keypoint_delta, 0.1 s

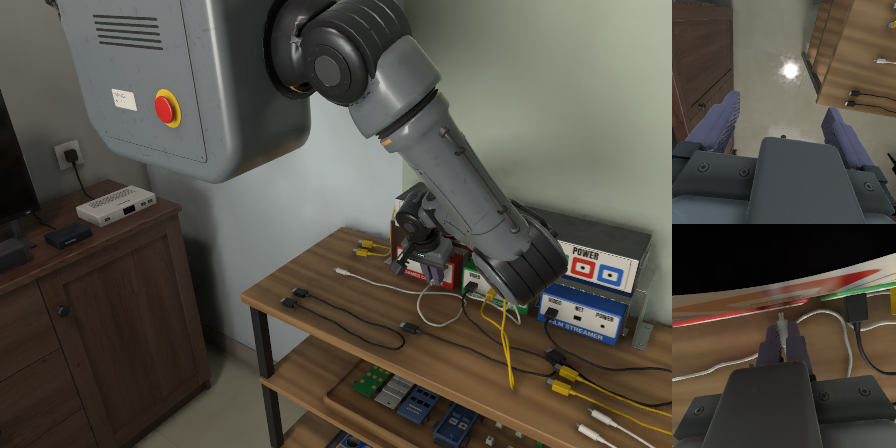R 188 656 988, 24 92 32, 79 0 -61, 10. L -279 345 1256, 0 100 0, 80 0 -60, 94. Base. Camera 704, -2 46 89, 100 5 0

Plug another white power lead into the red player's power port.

R505500505510498496493498509 L500500500 B500500500
